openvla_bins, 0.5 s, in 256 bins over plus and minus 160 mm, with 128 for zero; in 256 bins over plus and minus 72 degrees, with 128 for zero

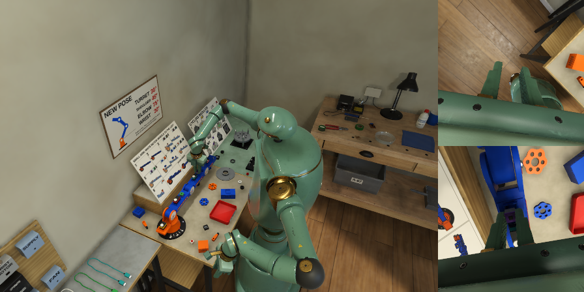R -128 149 1749, 0 78 62, 91 26 -33, 15. L -11 512 1197, -33 76 56, -10 -62 78, 28. Base. Camera 1354, -1 -79 -62

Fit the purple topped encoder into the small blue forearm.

129 133 134 128 128 128 1 128 128 128 128 128 128 65 128 128 128
